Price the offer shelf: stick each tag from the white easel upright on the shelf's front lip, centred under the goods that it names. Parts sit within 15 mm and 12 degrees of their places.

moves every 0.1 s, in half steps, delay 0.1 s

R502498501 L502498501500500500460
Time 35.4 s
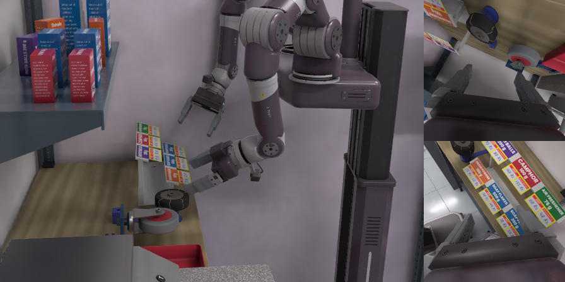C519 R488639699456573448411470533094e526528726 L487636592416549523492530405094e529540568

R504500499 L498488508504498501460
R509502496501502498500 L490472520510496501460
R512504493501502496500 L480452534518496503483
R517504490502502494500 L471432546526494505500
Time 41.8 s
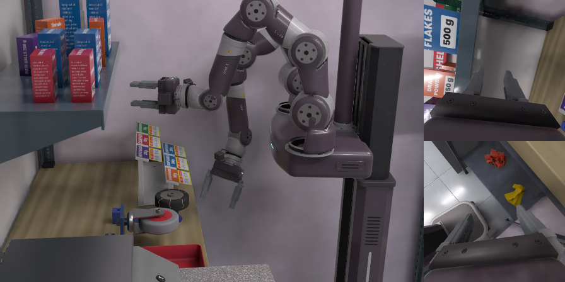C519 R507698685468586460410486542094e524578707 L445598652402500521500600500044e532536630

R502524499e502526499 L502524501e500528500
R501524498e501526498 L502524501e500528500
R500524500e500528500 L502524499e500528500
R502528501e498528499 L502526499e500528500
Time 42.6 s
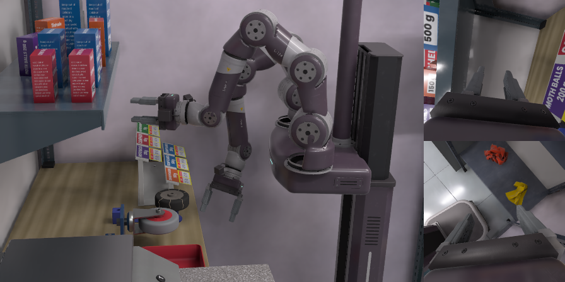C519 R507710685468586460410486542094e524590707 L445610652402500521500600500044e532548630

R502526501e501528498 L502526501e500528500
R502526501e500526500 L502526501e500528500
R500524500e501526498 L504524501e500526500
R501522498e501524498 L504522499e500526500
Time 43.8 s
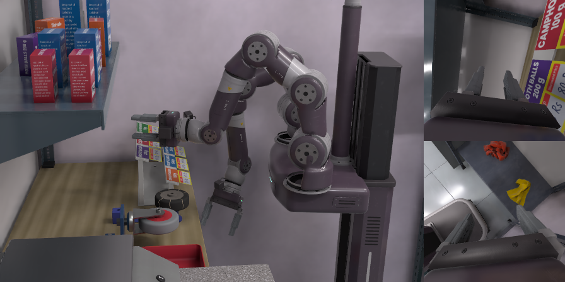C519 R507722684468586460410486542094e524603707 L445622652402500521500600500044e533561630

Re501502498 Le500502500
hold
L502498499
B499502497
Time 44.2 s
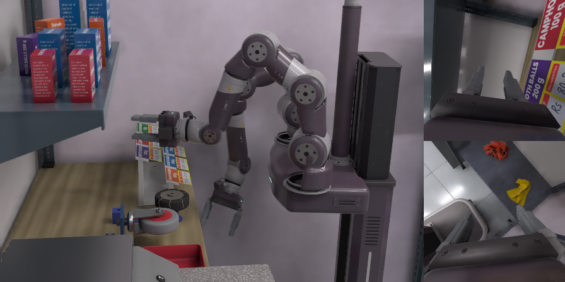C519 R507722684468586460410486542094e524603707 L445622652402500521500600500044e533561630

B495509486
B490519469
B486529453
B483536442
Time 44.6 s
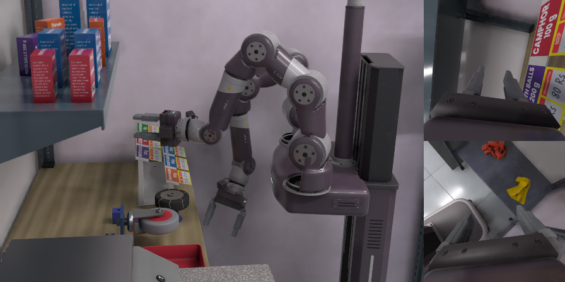C519 R511722684466586462413487548094e528603706 L447622656404501527500600500044e534561628

B481539438
B482537441
B485531450
B489522464
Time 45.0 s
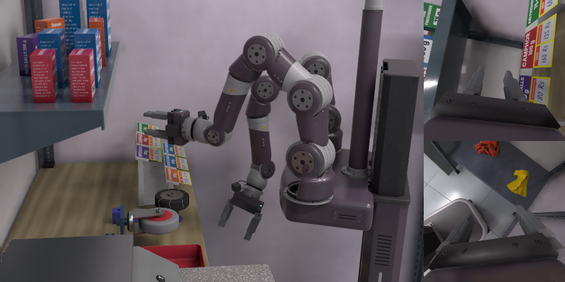C519 R522722679459586469423486563094e543603699 L454621662410500544500600500044e534561621

B494511482
B495501489
B488493479
B477489462
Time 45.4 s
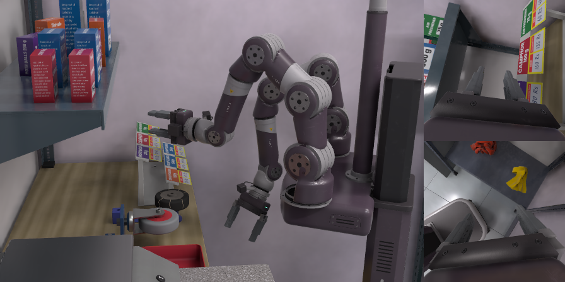C519 R528722681458586473428487568094e552603697 L458622669414501551501600500044e536561621

B468486448
B464485441
B464485442
B470487450
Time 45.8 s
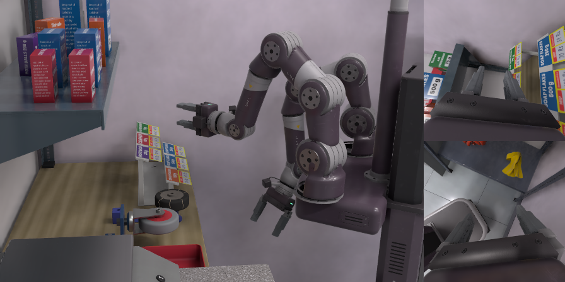C519 R553722692453586480441486579094e579603703 L483621692424500565500600500044e550561631

B479491465
B490496483
hold
hold
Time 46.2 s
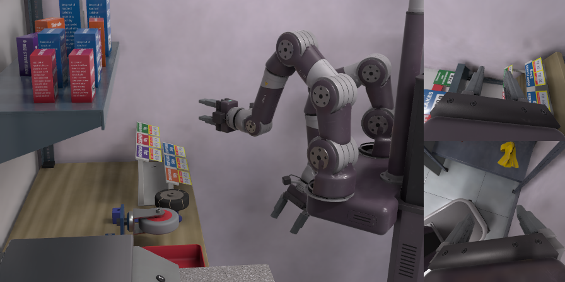C519 R563722695452586483446486583094e590603705 L493621700428500570500600500044e556561634

hold
hold
hold
hold
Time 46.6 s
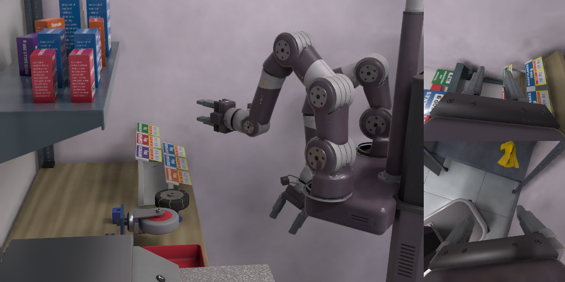C519 R562722695452586483446486583094e589603705 L492622700428500570500600500044e555561634

hold
L484512504
L468526510
L448542515
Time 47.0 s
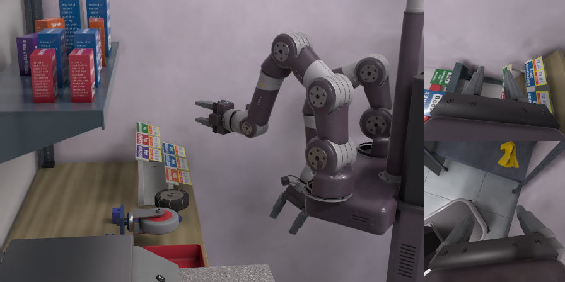C519 R562722695452586483446486583094e589603705 L489625701428500570500600500044e552564637

L435554520
L428558522
L433556519500498500500
L449544513
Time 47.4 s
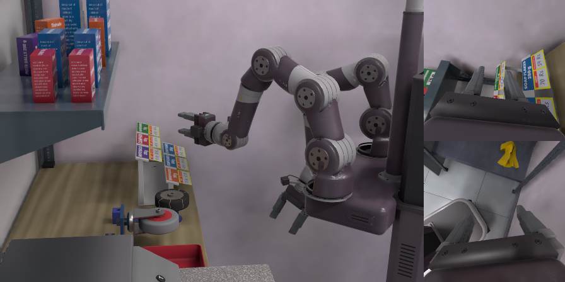C519 R562722695452586483446486583094e589603705 L475635705428500570500600500044e542573642

L467528508
L484512504
hold
hold
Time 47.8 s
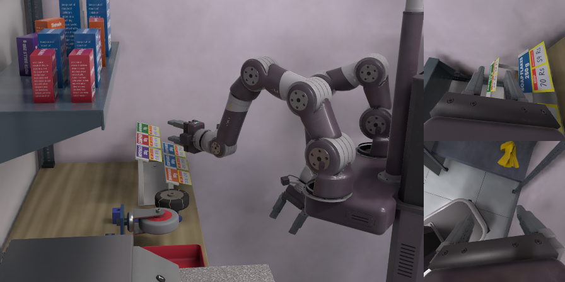C519 R562722695452586483446486583094e589603705 L469641707428500569500600500044e535581646

hold
L501498498
hold
L495500497
L486502492501500502500
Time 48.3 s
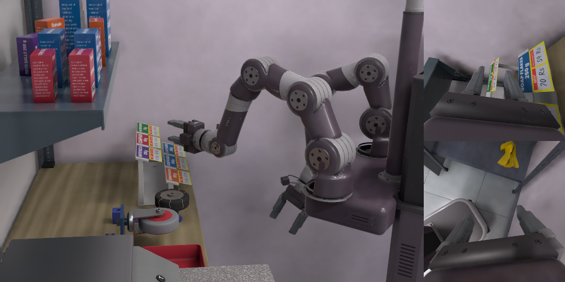C519 R562722695452586483446486583094e589603705 L468641707428500569500600500044e535581645

L475504487501500502490
L462504486
L464502488
L471498492
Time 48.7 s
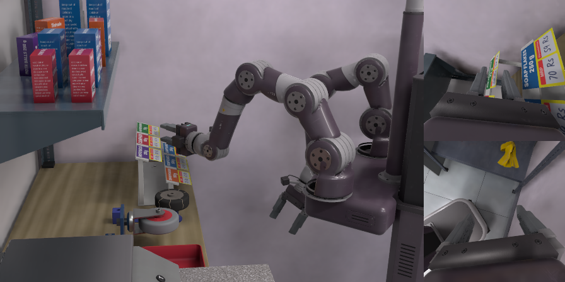C519 R562722695452586483446486583094e589603705 L461642705428499569499600501034e531583644

L483496495
hold
L501498498
L502498501500500500466
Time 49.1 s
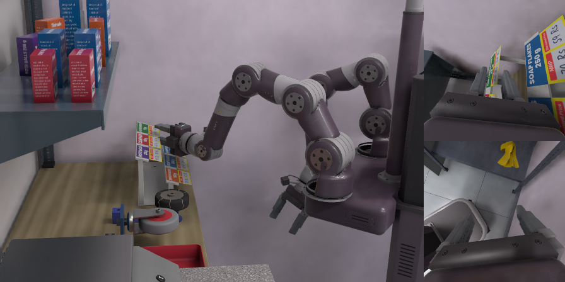C519 R562722695452586483446486583094e589603705 L458642704428499569499600500034e529584643

hold
L500498500
hold
hold
